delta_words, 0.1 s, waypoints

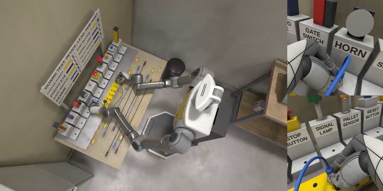R -92 1515 663, -64 71 -31, -45 -2 89, 3, tips 16 36 134, 17 60 136, 7 49 68, -11 47 60. L -284 1520 446, -21 71 67, 96 2 28, 2, tips 16 -37 134, 17 -61 135, 7 -49 68, -11 -47 60. Base. Camera 1580, 10 94 33, 99 -10 0

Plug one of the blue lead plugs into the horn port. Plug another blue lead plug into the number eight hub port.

R up 2 near 1 tipaway 0 close 3t502523491i504477490m500500500r500500500 L up 2 tipaway 0 close 1t502479493i504521490m500500501r500500500 B500499500
